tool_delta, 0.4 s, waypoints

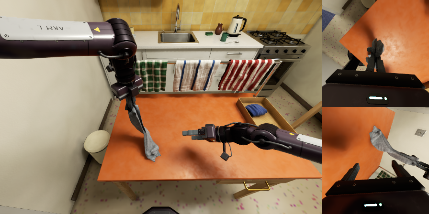R 137 524 316, -82 50 27, -57 -79 -25, 97. L -126 385 385, -1 100 -1, 69 1 72, 6. Base. Head 0 46. Camera 1506, 0 72 69, 100 0 0

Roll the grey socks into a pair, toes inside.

R495503505486495530500 L499508466500500486494 B500500500
